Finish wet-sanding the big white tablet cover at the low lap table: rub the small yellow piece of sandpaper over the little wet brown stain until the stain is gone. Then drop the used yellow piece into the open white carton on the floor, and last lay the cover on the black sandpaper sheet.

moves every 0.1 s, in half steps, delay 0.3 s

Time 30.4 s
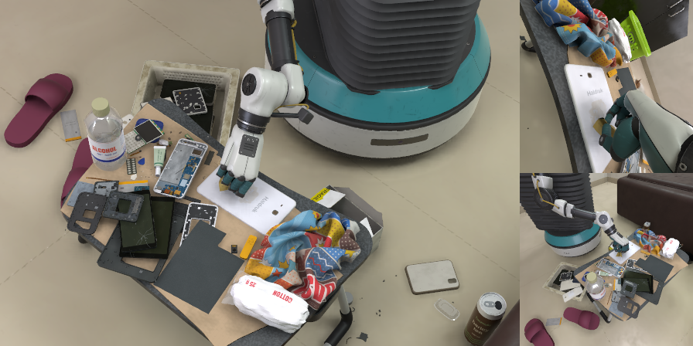C553 R494864506468595502496500400000t517539606i519552607m507545565r490542558l479541552e516795606

R503496481
R505496494
R509494509
R512494524
R514496534
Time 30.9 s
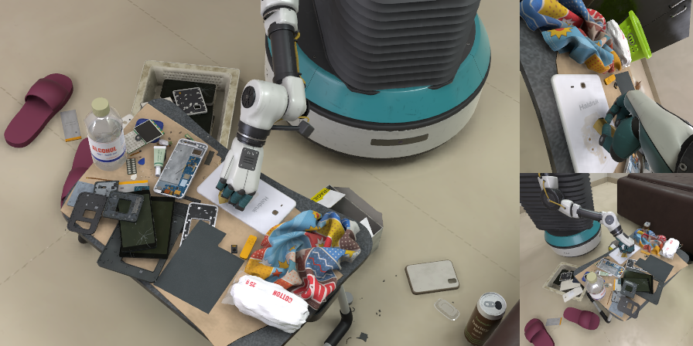C553 R495864499468595502496500400000t517539606i519552607m507545565r490542558l479541552e518796600

R512498533
R513498532
R514496530
R512496524
R510496512
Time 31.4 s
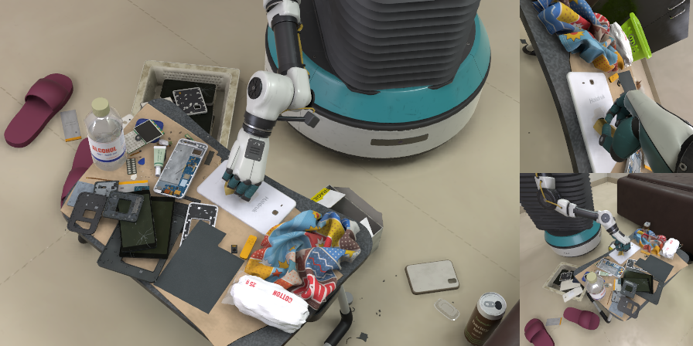C553 R498864507468595501496500400000t517539606i519552607m507545565r490542558l479541552e518796607

R506496492
R501496476
R499496468
R500496466
R499496468
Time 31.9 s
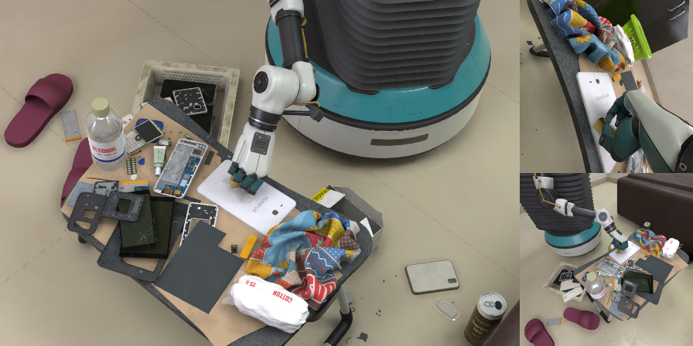C553 R500864507468595501496500400000t517539606i519552607m507545565r490542558l479541552e520796608

R499494468
R498488465
R496480464
R493466461
R492458464
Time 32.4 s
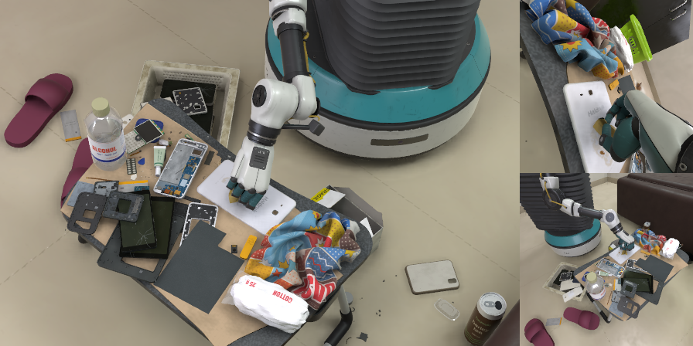C553 R500863498468595502495500400000t517539606i519552607m507545565r490542558l479541552e521797599

R494468477
hold
R500496500
hold
hold
